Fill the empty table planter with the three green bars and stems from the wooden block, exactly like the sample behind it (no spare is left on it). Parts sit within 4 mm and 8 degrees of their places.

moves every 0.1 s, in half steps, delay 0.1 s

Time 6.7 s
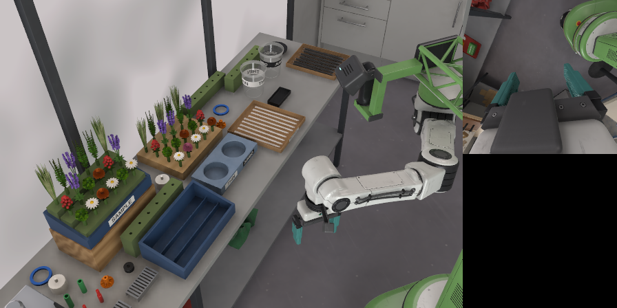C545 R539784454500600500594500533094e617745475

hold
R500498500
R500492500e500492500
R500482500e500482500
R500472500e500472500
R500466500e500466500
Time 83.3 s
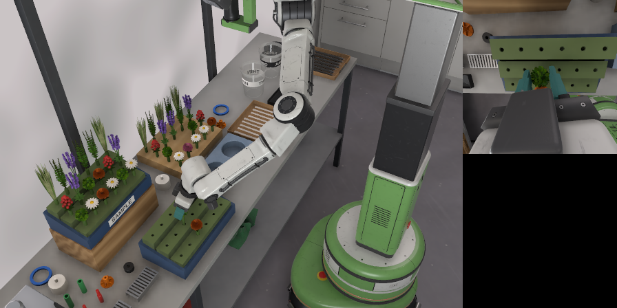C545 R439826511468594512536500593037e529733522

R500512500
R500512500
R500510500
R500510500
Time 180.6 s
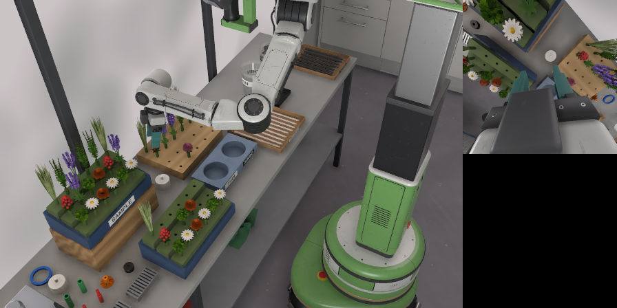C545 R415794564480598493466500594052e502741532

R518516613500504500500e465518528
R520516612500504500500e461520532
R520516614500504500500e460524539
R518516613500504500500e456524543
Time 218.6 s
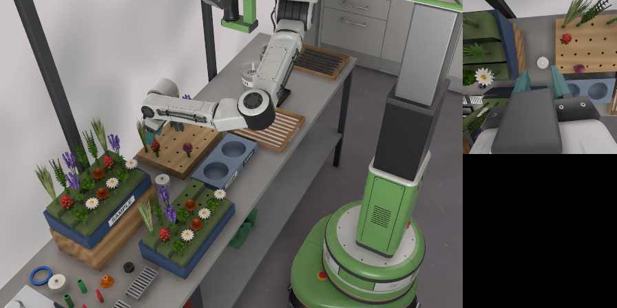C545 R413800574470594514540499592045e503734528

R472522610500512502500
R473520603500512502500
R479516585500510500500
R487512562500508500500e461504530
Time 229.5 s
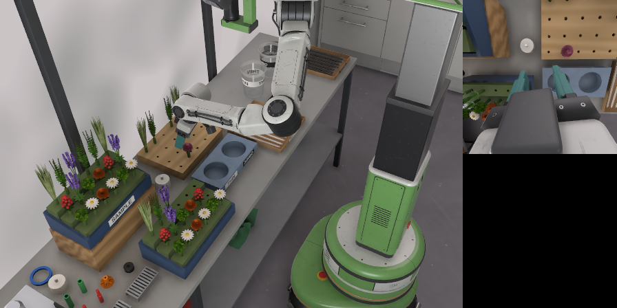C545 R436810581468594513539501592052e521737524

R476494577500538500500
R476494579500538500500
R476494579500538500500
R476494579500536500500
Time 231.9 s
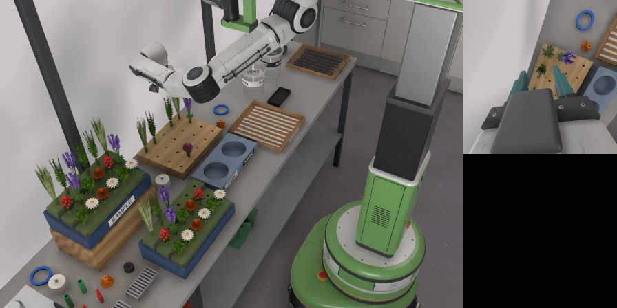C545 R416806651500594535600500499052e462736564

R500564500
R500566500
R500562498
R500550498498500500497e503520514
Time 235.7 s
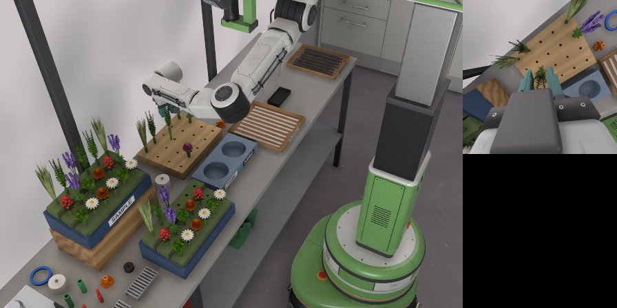C545 R420807616479594528580500560029e484736540

R510490426500462500500
R508490427500462500500e547490469
R508490427500462500500e543486471
R510490426500462498500
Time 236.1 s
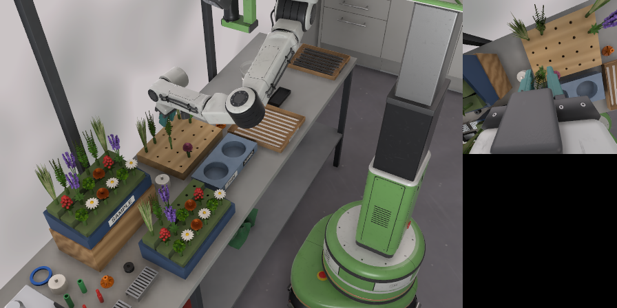C545 R421805602473594522564500577029e495735533

R510488426500462498500
R508488427498462500500
R510490426498462500500
R510490426500462500500
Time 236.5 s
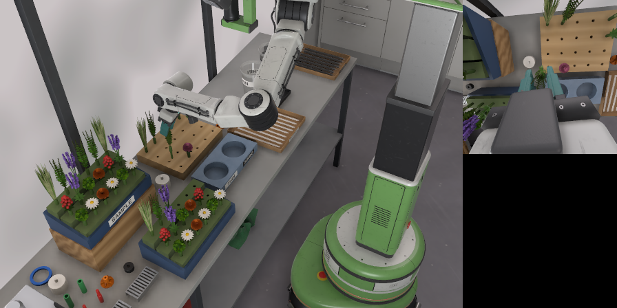C545 R423803585468594512537500593029e505734527

R510490426500462500500
R510490426500462500500
R510490426500460500500
R510490425500460500500e533490488
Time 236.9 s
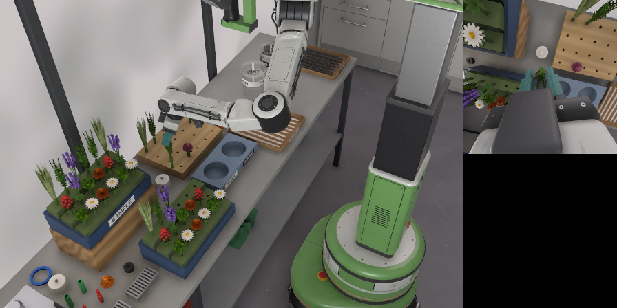C545 R425801572466594505514500599029e514733524

R510490425500462500500
R512490424498462500500
R512490426498462500500
R512488426500462500500
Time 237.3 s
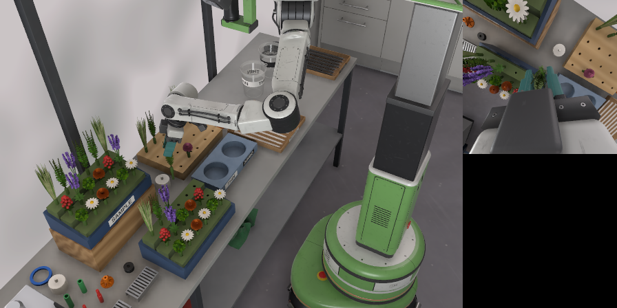C545 R428799554466594494482500598029e521732522

R512488426500462500500
R512490426500462500500
R512490428500462500500e514492497
R513490430500462500500e512492497
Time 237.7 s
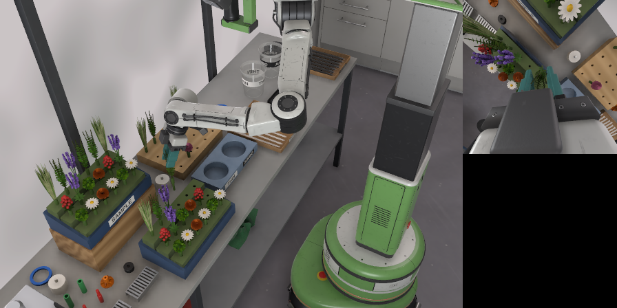C545 R430797539469594485456500590029e526732521

R511494436498466500500e508492497
R507506455498476500500
R505514471500486500500
R503514488
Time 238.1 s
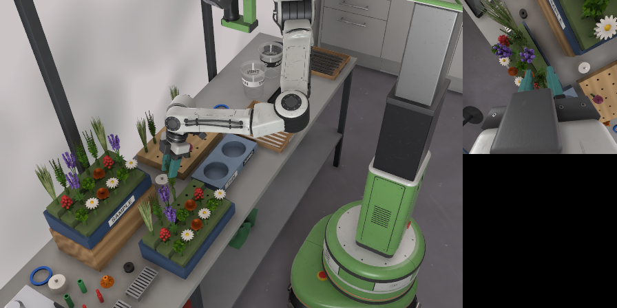C545 R432796528473594479439500579029e528731521

hold
hold
hold
R502500502
R505502506
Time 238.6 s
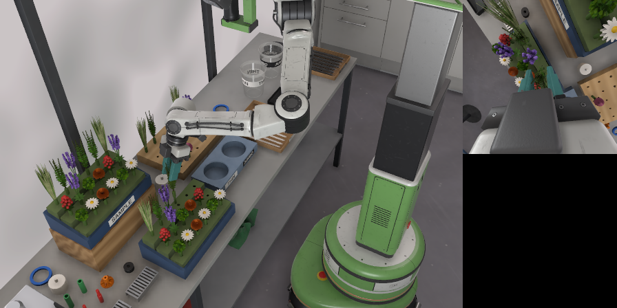C545 R432798526473594478437500577029e528732521

R507504507
R507506507
R507506505
R506508503
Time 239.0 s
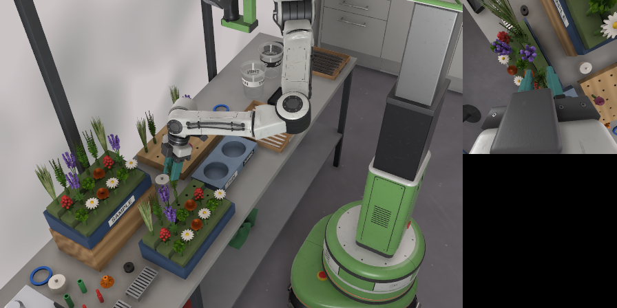C545 R433799527473594478437500578029e529732521

R504508504
R502510502
R500510500
R500510500
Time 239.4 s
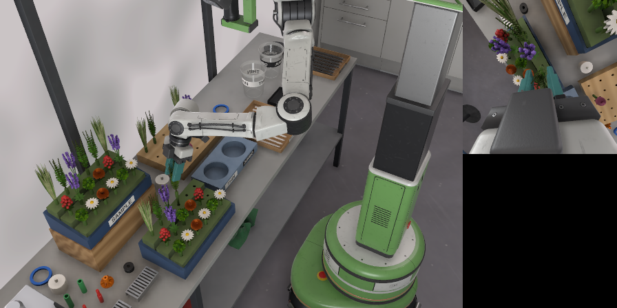C545 R434801528473594478437500578029e529733522

R500510500
R500512500
R500512500
R500510500
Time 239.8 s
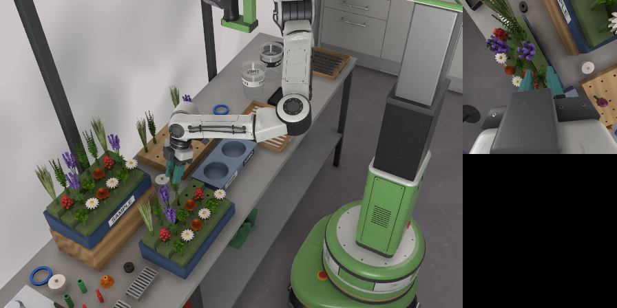C545 R434803528474594478437500578029e529735522

R498510500502500500500
R498510498502500498500
R498510498502500498500
R500510498
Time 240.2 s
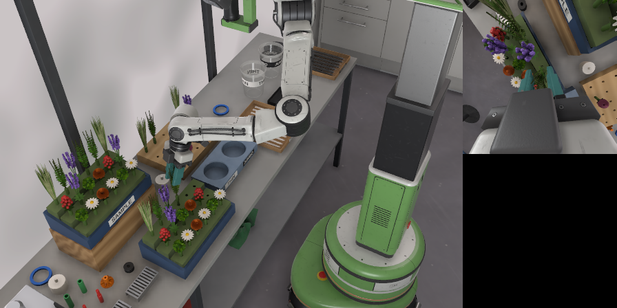C545 R434806528474594479437500577029e529736523

R500510498502500500500
R500510496502500498500
R500510496504500498500
R500510498
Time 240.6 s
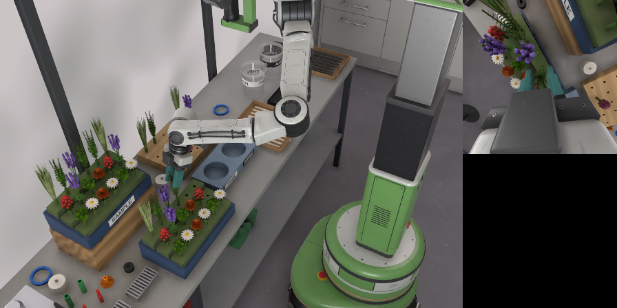C545 R433808527475595481437500578029e528737523

R498510500502500500500
R498510498502500498500
R498508498502500498513
R500504500
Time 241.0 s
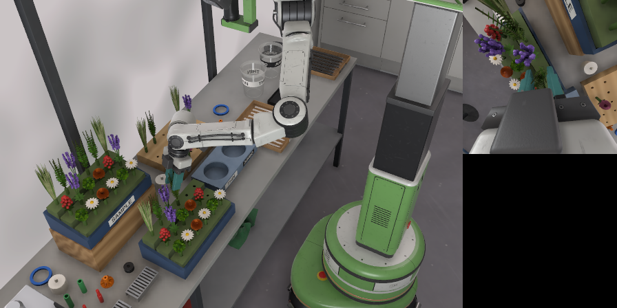C545 R433810527477596482437499577029e527738524

hold
hold
hold
hold
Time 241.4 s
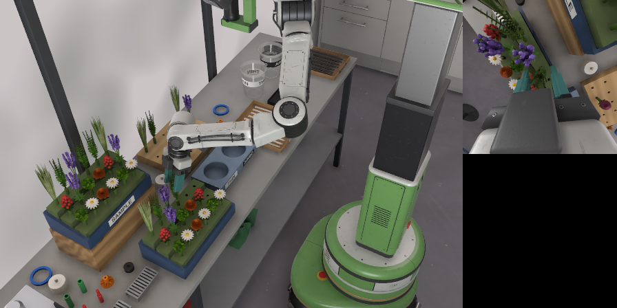C545 R433811527477596482437499578042e527739524

hold
hold
R500476500e501482492
R500448500e501470488
R500422500e502458484
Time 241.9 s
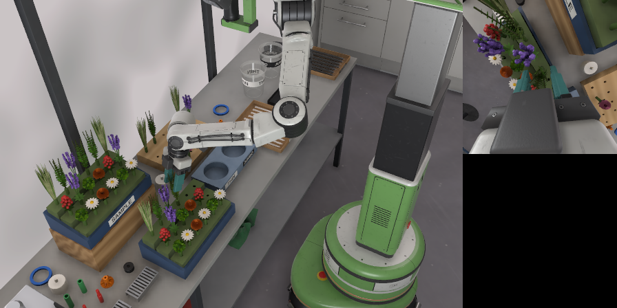C545 R433809527477596482437499578042e527737523

R498410504500500500510e500454484
R491420529500498500500e487462489
R480440556e467470495
R471472584500498500500
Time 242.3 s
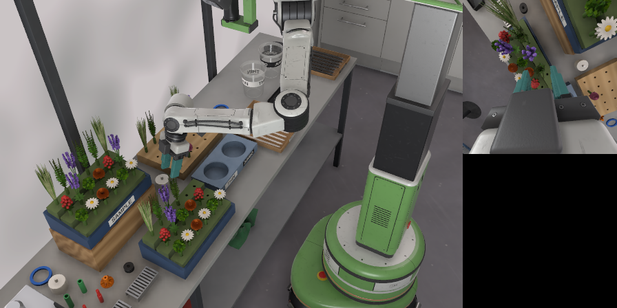C545 R432793529476596482436499577045e527729521

R468496596498498500500
R465512602498498502500
R465516602498498502500
R465518602e423518530
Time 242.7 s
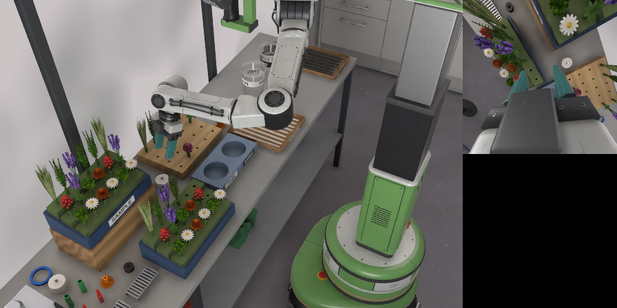C545 R426790547476595481435499576052e514729523

R465518602498498500500e419514535
R467520602498496500500e418516541
R467520602e421520547
R465518600500498502500e425520550
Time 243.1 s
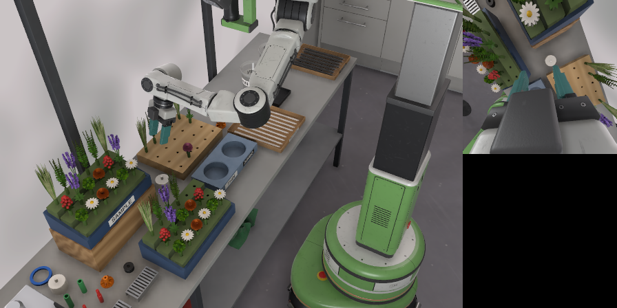C545 R419794569476595479434500575052e498733530

R465516600500498502500e424516556
R467518602498498502500
R467518602498496500500
R465518602
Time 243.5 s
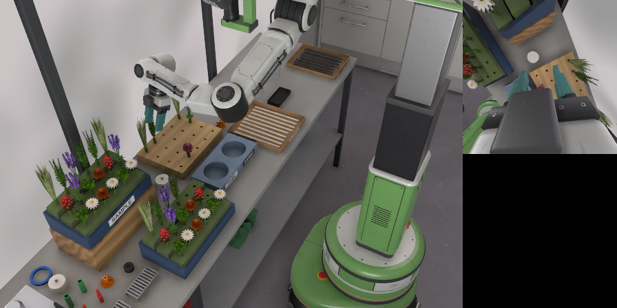C545 R411798590476595478433500574052e482737542

R465518602498498502500
R466518600498498502500e438508579
R468516596e444506580
R474518575500498502500e459504567
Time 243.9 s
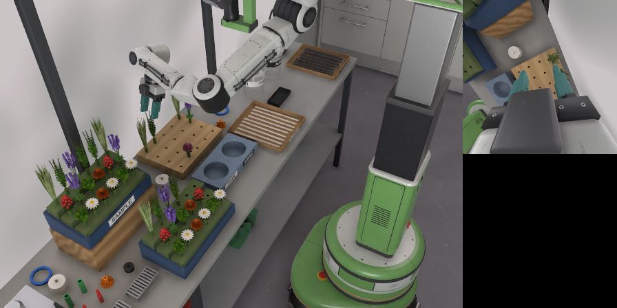C545 R404802611476594477431500572052e468740558

R482520554
R491512527
R497502510
R500498500
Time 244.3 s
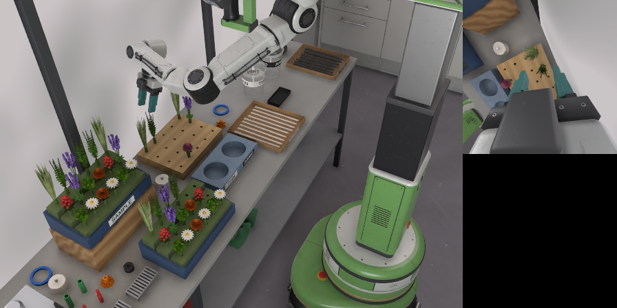C545 R400806623476594476430500572052e462741569

hold
hold
R500520500
R500540500
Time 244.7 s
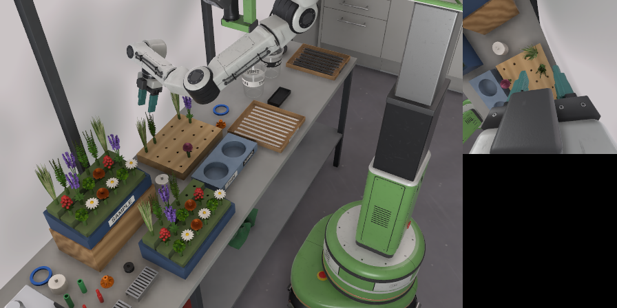C545 R400806623475594476430500572052e462741569

R502560500
R502564500
R502562500e506524515
R500552500500500500497e503518514
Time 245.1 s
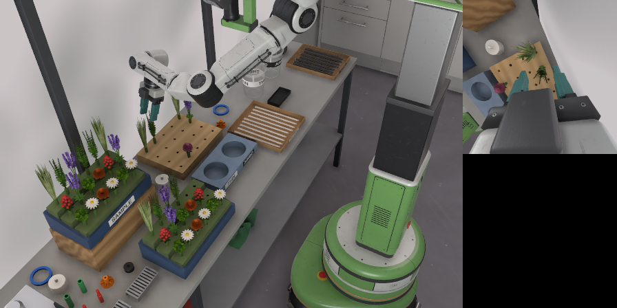C545 R400818623476594476430500572052e464746571

R500542500e503516512
R500532500
R500518500
R500506500500500500497
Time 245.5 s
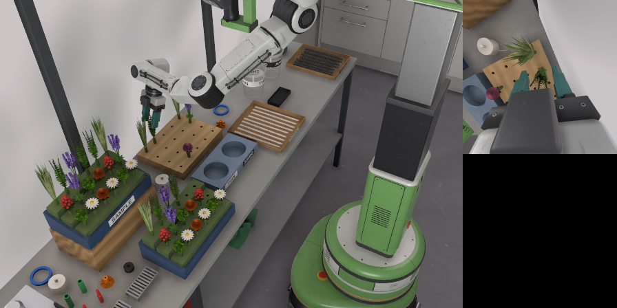C545 R400826623476594476430500572049e464750574

hold
R500498500500500500497
hold
R502498500500500500497
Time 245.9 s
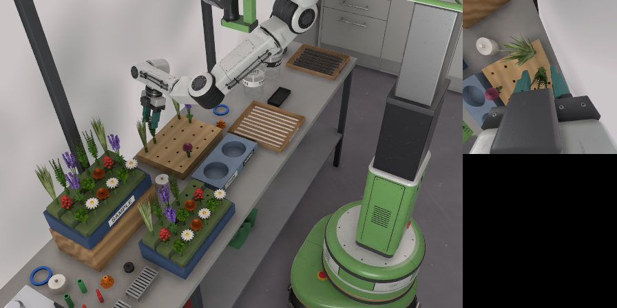C545 R400827623476594476430500572043e464750574

hold
R500500500500500500497
hold
R500500500500500500497
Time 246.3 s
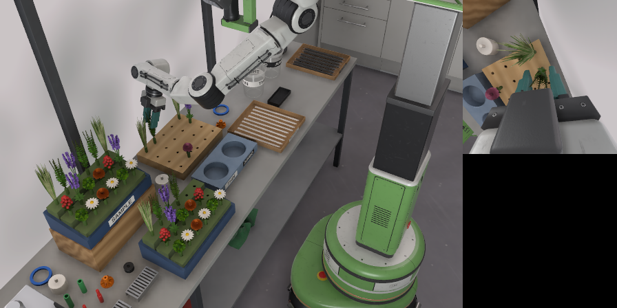C545 R400827623476594476430500572037e464750574

hold
R500498500500500500497
hold
hold
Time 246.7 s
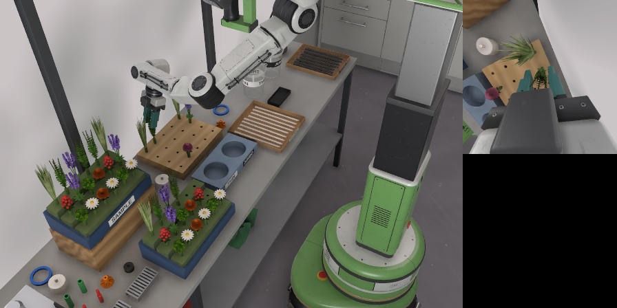C545 R400827623476594476430500572033e464750574

R502500500500500500497
hold
hold
R500498500500500500497
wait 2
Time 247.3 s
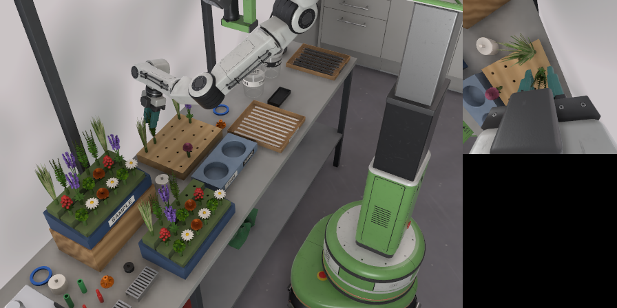C545 R400827623476594476430500572030e465750574

R500474500
R502446500
R507418493e491464473
R514408482e496458460
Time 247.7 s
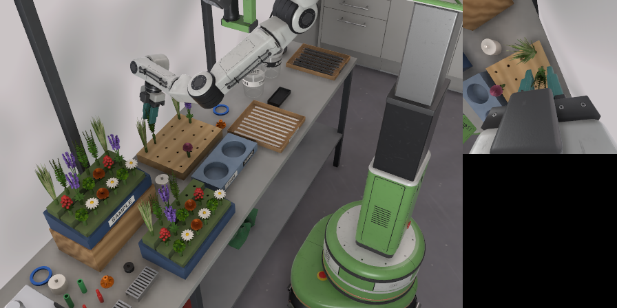C545 R400820623476594476430500572029e464748573

R534414460e514464440
R554432440500502500500e536474424
R564450423500502500497e553482414
R567464414500502500500e565486413
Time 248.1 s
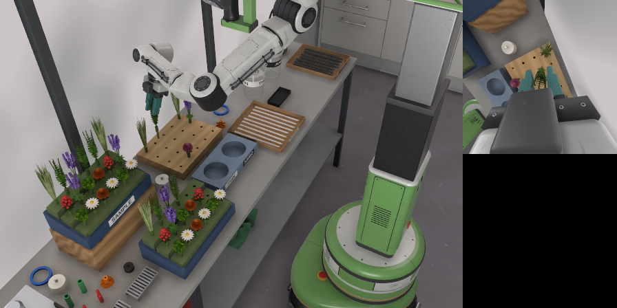C545 R408803614475594477431499572029e467741561

R567480408500504498500e575490415
R564490405e582490421
R560492401e586486424
R556490399498502500500e591480428
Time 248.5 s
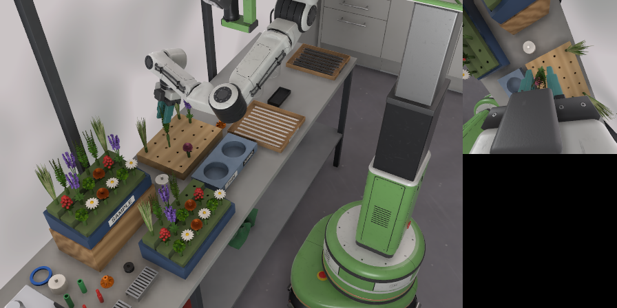C545 R422799595475594477433500574028e482739543

R549486398498504500500e594476436
R543484397e594472442
R537480393500502498500e591468450
R533480392500502498500e592468456
